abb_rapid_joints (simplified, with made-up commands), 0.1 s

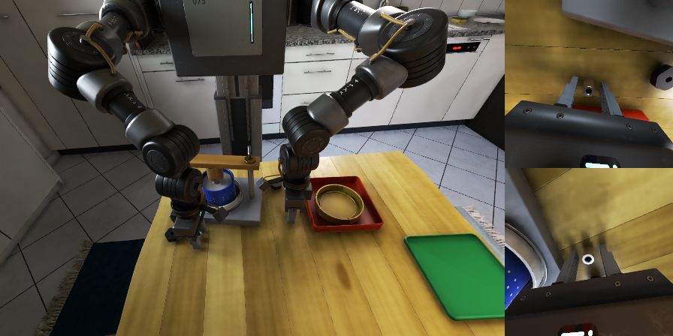R joints 85 0 -124 69 -56 8 77, 542 -66 785, 0 1 -100, 100 -8 0, 40. L joints 86 22 -123 99 -56 -8 72, 461 188 784, 0 0 -100, -100 7 0, 40. Torso joints 752. Base. Camera 871 103 1324, -75 -4 -66, -3 100 -3
T_ROB_R: MoveAbsJ [84.8,-0.1,-124.3,68.8,-55.9,7.8,77.0], v10, fine, tool0;
T_ROB_R: g_MoveTo 39.7;
T_ROB_L: MoveAbsJ [85.7,21.7,-123.2,99.2,-56.0,-8.5,71.6], v10, fine, tool0;
T_ROB_L: g_MoveTo 39.8;
Set_torso [752.1];
Set_base [0.0,0.0,0.0];

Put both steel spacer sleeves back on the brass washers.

T_ROB_R: MoveAbsJ [84.9,-0.3,-124.4,69.0,-56.2,7.5,77.3], v10, fine, tool0;
T_ROB_R: g_MoveTo 12.7;
T_ROB_L: MoveAbsJ [85.7,21.7,-123.1,99.0,-56.0,-8.5,72.0], v10, fine, tool0;
T_ROB_L: g_MoveTo 12.8;
